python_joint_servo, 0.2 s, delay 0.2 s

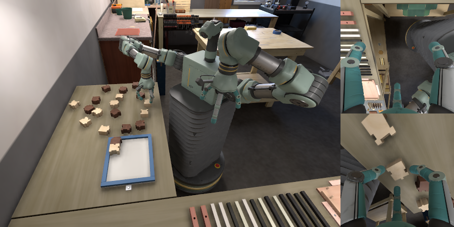R joints 110 47 -96 137 -107 104 -30, 335 -185 56, 0 0 -100, -7 -100 0, 62, tips 0 -39 146, 34 20 147, -34 19 146. L joints 152 57 -108 109 -104 145 -92, 318 311 291, 0 0 -100, 0 -100 0, 142, tips 0 82 147, 71 -41 147, -71 -41 147. Torso joints 250. Base. Camera 800 612 703, -48 -59 -64, -79 62 3
right.servo_j([1.914, 0.818, -1.672, 2.387, -1.871, 1.818, -0.524])
right.gripper.move(0.062)
right.move_thumb(0.000, -0.039, 0.146)
right.move_index(0.034, 0.020, 0.147)
right.move_middle(-0.034, 0.019, 0.146)
left.servo_j([2.649, 0.990, -1.882, 1.911, -1.820, 2.528, -1.602])
left.gripper.move(0.142)
left.move_thumb(0.000, 0.082, 0.147)
left.move_index(0.071, -0.041, 0.147)
left.move_middle(-0.071, -0.041, 0.147)
torso.move(0.250)
base.move(0.000, 0.000, 0.000)

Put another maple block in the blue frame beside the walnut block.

right.servo_j([1.884, 0.818, -1.688, 2.398, -1.905, 1.799, -0.505])
right.gripper.move(0.061)
right.move_index(0.034, 0.020, 0.146)
